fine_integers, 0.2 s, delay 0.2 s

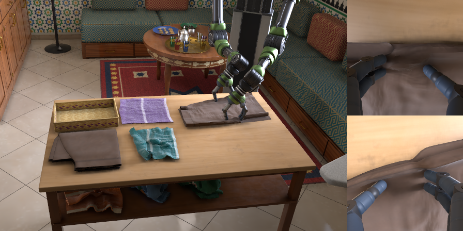R 494 -41 20, 0 1 -100, -47 88 1, 60, tips 0 -39 145, 12 38 147, -12 38 147. L 668 53 20, -1 1 -100, 48 -88 -1, 60, tips 0 39 145, 12 -38 147, -12 -38 147. Base. Camera 2387 208 1036, -82 -23 -52, -30 95 5
49441,-4077,2038,7688,-30449,-210,6039,0,-3932,14536,1152,3835,14686,-1151,3799,14698,66824,5314,1975,-30323,-7770,92,5978,0,3863,14536,1152,-3805,14659,-1152,-3846,14655,0,0,0

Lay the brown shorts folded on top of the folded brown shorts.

49336,-4160,1705,7698,-30420,-205,3822,0,-2744,14531,1151,2623,14681,-1152,2574,14688,66773,5305,1777,-30318,-7755,109,3759,0,2665,14536,1151,-2604,14659,-1152,-2640,14653,5,-1,-1
